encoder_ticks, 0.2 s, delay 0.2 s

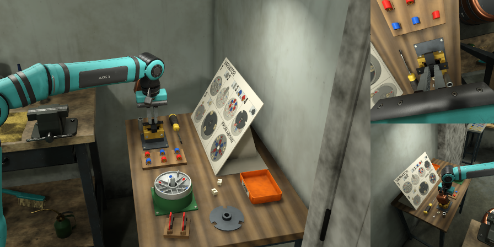R joints -42 8 91 3 80 -62, 562 466 98, -2 6 -100, -97 -23 0, 11. Camera 748 -791 826, -4 86 -51, 100 4 -2
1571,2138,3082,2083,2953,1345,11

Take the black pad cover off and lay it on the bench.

1570,2137,3073,2083,2962,1347,0
